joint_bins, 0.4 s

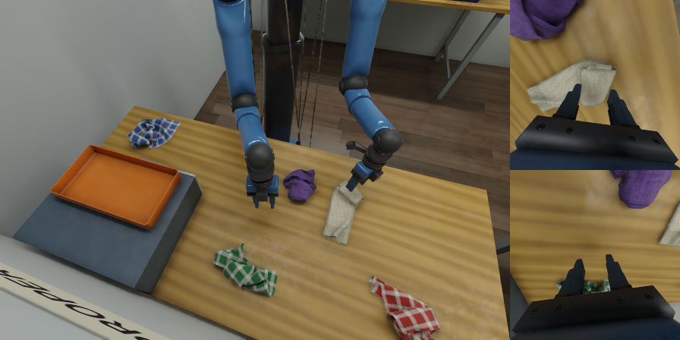R joints -1 16 98 2 -106 15, 553 -203 128, 14 3 -99, 24 97 6, 40. L joints -6 11 95 8 -102 31, 513 142 75, 5 -15 -99, -38 91 -16, 50. Torso joints 728. Base. Camera 900 -262 885, -54 5 -84, 16 99 -4

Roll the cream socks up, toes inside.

128 128 129 128 128 128 109 141 117 126 143 146 108 135 128 128 128 128
